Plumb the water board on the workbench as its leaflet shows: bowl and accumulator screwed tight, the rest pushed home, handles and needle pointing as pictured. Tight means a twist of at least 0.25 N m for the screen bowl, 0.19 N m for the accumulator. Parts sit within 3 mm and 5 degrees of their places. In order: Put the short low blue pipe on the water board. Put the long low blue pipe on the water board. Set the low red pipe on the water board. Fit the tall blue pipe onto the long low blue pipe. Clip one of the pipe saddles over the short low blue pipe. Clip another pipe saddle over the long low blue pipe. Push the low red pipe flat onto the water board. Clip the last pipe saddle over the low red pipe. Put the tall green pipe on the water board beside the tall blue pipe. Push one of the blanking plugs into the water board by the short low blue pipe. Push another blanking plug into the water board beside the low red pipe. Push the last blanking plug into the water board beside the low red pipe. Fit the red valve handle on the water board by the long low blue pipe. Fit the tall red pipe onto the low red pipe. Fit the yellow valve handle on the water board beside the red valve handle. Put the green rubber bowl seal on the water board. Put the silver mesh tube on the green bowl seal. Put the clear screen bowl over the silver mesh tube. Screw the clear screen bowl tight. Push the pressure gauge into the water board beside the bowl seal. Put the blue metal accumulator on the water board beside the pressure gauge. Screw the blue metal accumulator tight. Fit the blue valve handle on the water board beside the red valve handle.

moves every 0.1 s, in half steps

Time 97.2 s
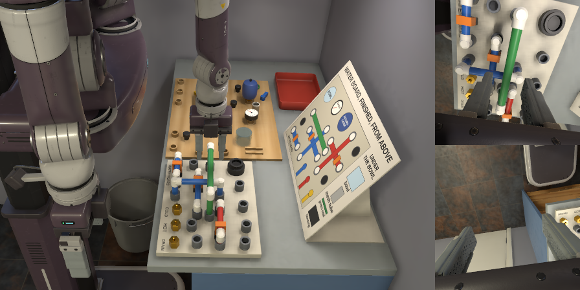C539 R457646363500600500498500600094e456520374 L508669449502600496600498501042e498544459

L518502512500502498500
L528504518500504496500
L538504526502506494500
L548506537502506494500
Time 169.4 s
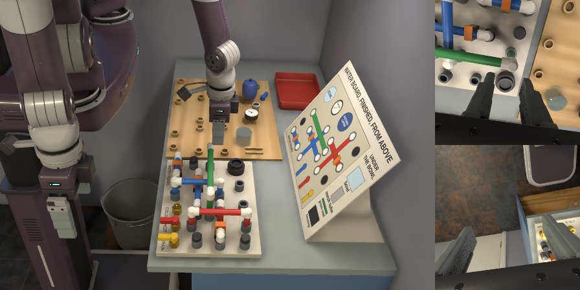C539 R447646381500600500499500600094e446520391 L514671473500600499500501600037e487552491

L543500630
L541502632
L541504632502500500500
L539504632
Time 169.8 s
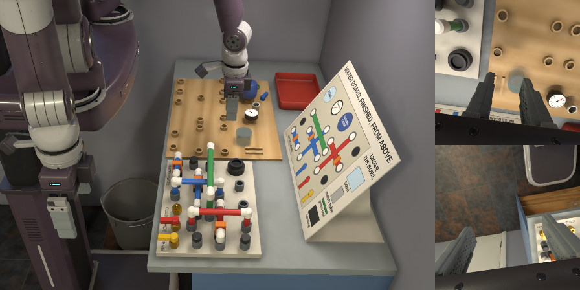C539 R447646381500600500499500600094e446520391 L523672500500600499500501600037e494552509

L539504632
L539504632
L537504632
L537504632
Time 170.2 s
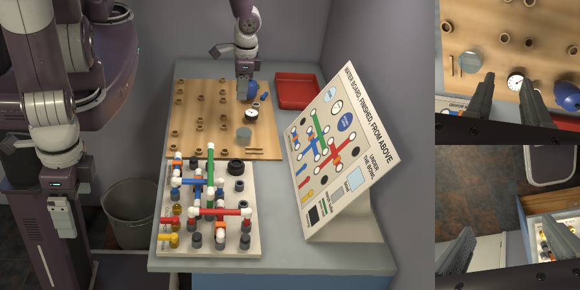C539 R447646381500600500499500600094e446520391 L531673528500600499500501600037e498554527

L535502632
L535502634
L535504634
L533510632
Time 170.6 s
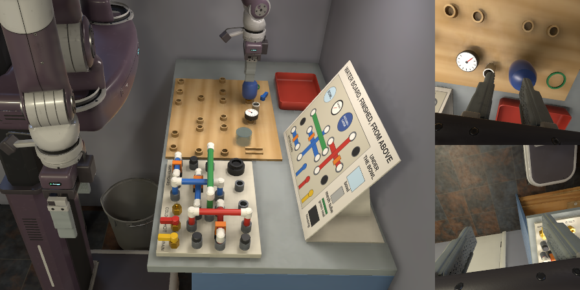C539 R447646382500600500499500600094e446520391 L538673556500600499500501600037e500560544

L533520630
L527546612
L519580584
L513590558
